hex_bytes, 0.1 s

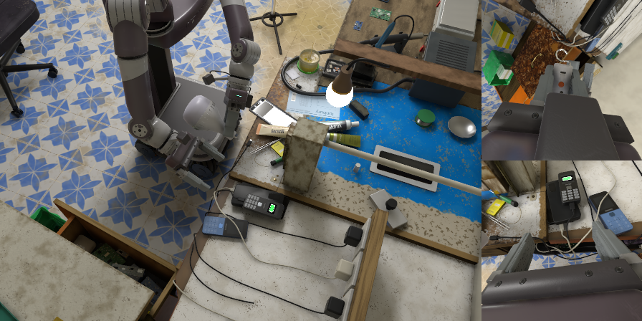R -73 961 570, 77 55 -31, -35 -4 -94, 94. L -31 934 688, -22 69 -68, 14 -67 -73, 28. Camera 1771, 1 85 53, 100 -1 0

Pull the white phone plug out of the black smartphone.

80F80A81C7FE80882C000800800800800800800CDF
